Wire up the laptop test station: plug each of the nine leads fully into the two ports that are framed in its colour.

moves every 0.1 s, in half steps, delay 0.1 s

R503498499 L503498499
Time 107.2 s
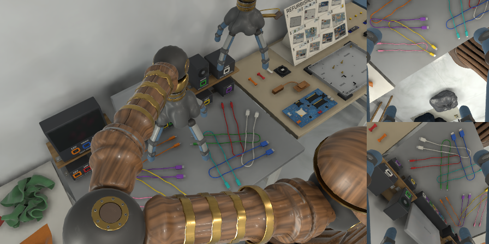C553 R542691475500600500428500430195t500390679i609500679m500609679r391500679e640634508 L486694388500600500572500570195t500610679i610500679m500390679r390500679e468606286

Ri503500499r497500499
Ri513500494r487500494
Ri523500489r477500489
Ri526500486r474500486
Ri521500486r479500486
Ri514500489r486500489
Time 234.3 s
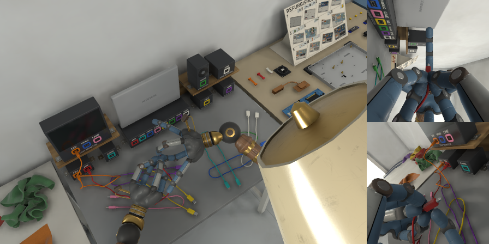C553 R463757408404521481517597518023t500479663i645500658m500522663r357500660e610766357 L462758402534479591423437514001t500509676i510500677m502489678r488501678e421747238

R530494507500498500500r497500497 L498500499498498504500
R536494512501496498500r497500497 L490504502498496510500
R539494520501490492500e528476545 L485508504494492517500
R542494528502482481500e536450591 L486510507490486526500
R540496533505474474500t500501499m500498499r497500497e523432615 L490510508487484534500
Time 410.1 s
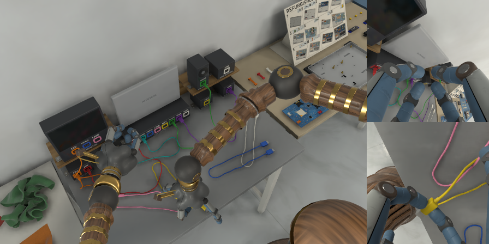C553 R492780367500600500550500586010t500486662i616500677m500515662r384500677e573684427 L437721409505525597470408525025t500522679i522500679m500478679r478500679e452658248

hold
R503498499
R501496503t500507496i501500499m500490493r499500500
R496490518t500510492i502500499m500484488r498500499
R493482536500498500500t500511492i501500499m500483487r499500500
R495472555500488500500
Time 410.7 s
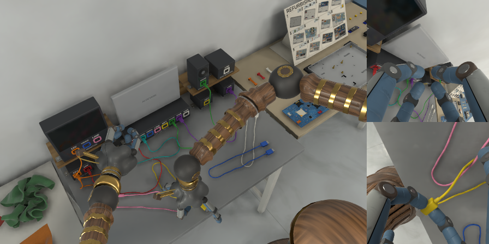C553 R491779368500600500550500586009t500486662i616500677m500515662r384500677e573683427 L437721409505525597470408525025t500522679i522500679m500478679r478500679e452658248

R499466570500478500500i499500500r501500501
R507462571500466500500
R513464563500456500500
R514468557500452500500
R516472553500450500500
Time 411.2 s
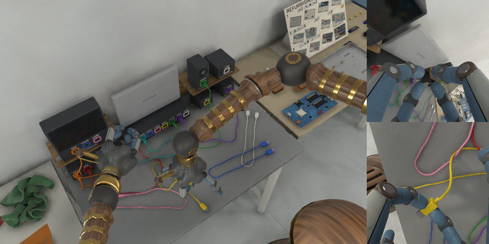C553 R491770387500600500521500598009t500486662i616500677m500515662r384500677e581676437 L437721409505525597470408525025t500522679i522500679m500478679r478500679e452658248

R517474549500450500500
R515474549500450500500
R515474549500450500500
R516476547500450500500
R513478543500450500500
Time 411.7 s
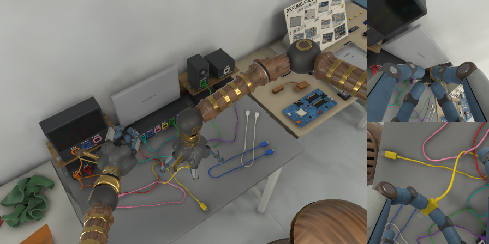C553 R495764400500600500478500597009t500486662i616500677m500515662r384500677e588672443 L437721409505525597470408525025t500522679i522500679m500478679r478500679e452658248

R512478542501450498500
R511480540501450498500
R507482538502450501500 L504500500
R504484535505450504500 L513514499500498496500
R504486530509452509500 L527530499499498488500
